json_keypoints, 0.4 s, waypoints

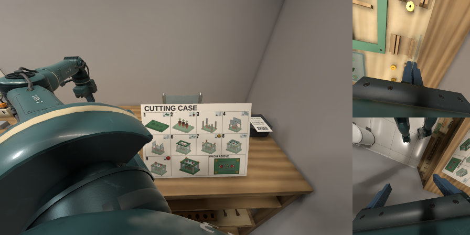R 329 -125 383, 0 0 -100, 0 100 0, 110. L 93 806 152, 0 1 -100, 58 81 0, 2. Base. Head 53 38. Camera 81 69 538, 47 62 -62, 80 -61 0
{"right": {"points": [329.1, -125.5, 503.3, 329.1, -190.5, 383.3, 329.1, -60.5, 383.3]}, "left": {"points": [92.9, 805.2, 271.9, 99.1, 814.8, 151.9, 86.3, 796.8, 151.8]}, "base": [0.0, 0.0, 0.000], "head": [0.920, 0.671]}

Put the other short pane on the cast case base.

{"right": {"points": [329.1, -125.6, 503.2, 329.1, -190.5, 383.2, 329.2, -60.5, 383.2]}, "left": {"points": [182.9, 749.4, 330.6, 190.9, 755.1, 210.6, 173.4, 745.4, 210.6]}, "base": [0.1, -0.1, -0.001]}
